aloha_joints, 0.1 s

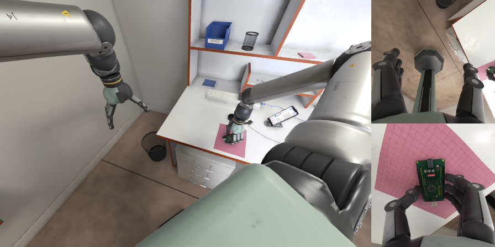R joints -30 110 -10 110 -45 3 -51, 361 -523 19, 1 0 -100, -97 24 -1, 46, tips 0 -33 145, 23 31 147, 0 31 147, -23 31 147. L joints 127 -3 -119 76 -69 43 -103, 559 -36 291, 0 0 -100, 0 -100 0, 126, tips 0 76 145, 23 -74 147, 0 -74 147, -23 -74 147. Torso joints 675. Base. Camera 122 -44 650, 57 -35 -74, -52 -85 0
[2.213, -0.057, -2.084, 1.318, -1.206, 0.753, -1.797, 1.00, 0.000, 0.076, 0.145, 0.023, -0.074, 0.147, 0.000, -0.074, 0.147, -0.023, -0.074, 0.147, -0.519, 1.927, -0.177, 1.927, -0.791, 0.053, -0.884, 0.37, 0.000, -0.033, 0.145, 0.023, 0.031, 0.147, 0.000, 0.031, 0.147, -0.023, 0.031, 0.147, 0.675, 0.000, 0.000, 0.000]

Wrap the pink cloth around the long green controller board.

[2.213, -0.057, -2.084, 1.318, -1.206, 0.753, -1.797, 1.00, 0.000, 0.076, 0.145, 0.023, -0.074, 0.147, 0.000, -0.074, 0.147, -0.023, -0.074, 0.147, -0.524, 1.926, -0.171, 1.928, -0.790, 0.048, -0.883, 0.25, 0.000, -0.022, 0.143, 0.023, 0.026, 0.146, 0.000, 0.025, 0.146, -0.023, 0.024, 0.146, 0.675, 0.000, 0.000, 0.000]
